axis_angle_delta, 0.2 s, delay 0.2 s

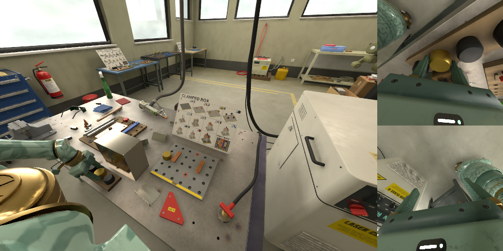R 267 -480 252, -1 0 -100, -91 42 1, 110. L 207 620 39, 26 -22 -94, 64 76 0, 52. Base. Head 33 37. Camera 150 48 607, 67 44 -60, 55 -84 0

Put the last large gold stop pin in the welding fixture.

right position: 0.0 0.0 0.0
left position: -0.2 -1.6 6.8; rotation: 0.03 0.06 -1.00 3.4; gripper: 4.1
base: 0.0 0.0 0.0
